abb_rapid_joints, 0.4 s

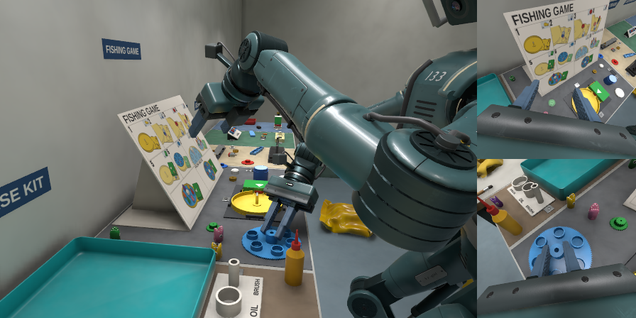R joints 64 7 -89 96 -133 45 23, 396 205 26, 22 72 -66, 96 -29 0, 25. L joints 74 64 -55 114 -102 66 17, 531 225 243, 63 -38 -67, -52 -85 -1, 66. Torso joints 311. Base. Camera 253 786 374, 34 -89 -30, -93 -36 1
T_ROB_R: MoveAbsJ [63.6,6.5,-88.6,96.3,-133.4,45.0,23.1], vmax, fine, tool0;
T_ROB_R: g_MoveTo 25.1;
T_ROB_L: MoveAbsJ [73.6,63.5,-54.8,113.8,-102.3,65.9,16.8], vmax, fine, tool0;
T_ROB_L: g_MoveTo 66.2;
Set_torso [311.3];
Set_base [0.0,0.0,0.0];

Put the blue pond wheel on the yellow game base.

T_ROB_R: MoveAbsJ [67.4,8.4,-86.0,100.7,-129.9,48.9,24.2], vmax, fine, tool0;
T_ROB_R: g_MoveTo 14.8;
T_ROB_L: MoveAbsJ [73.7,63.5,-54.8,113.8,-102.3,66.0,16.9], vmax, fine, tool0;
Set_base [0.0,-0.1,0.0];
